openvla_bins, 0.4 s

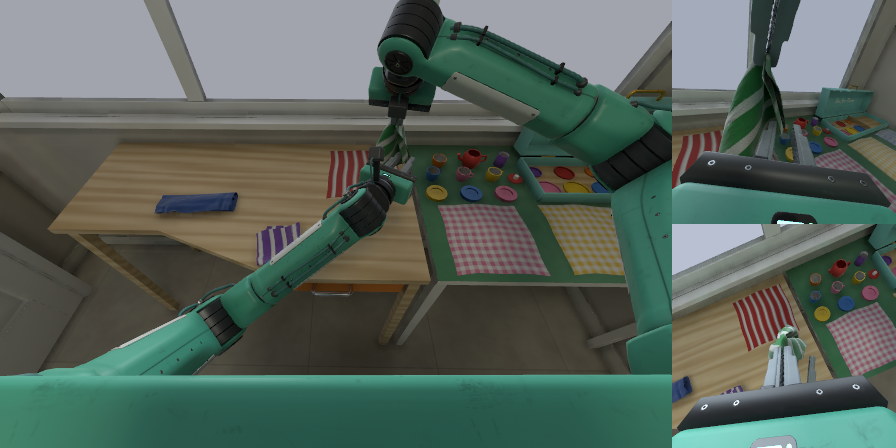R 131 -224 571, 15 14 98, 96 20 -17, 3. L 159 -149 630, 53 -62 59, 85 41 -33, 22. Base. Head 0 52. Camera 1395, 0 -61 -79

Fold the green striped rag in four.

128 128 128 128 128 128 11 128 129 130 128 128 128 52 128 128 128 128 128
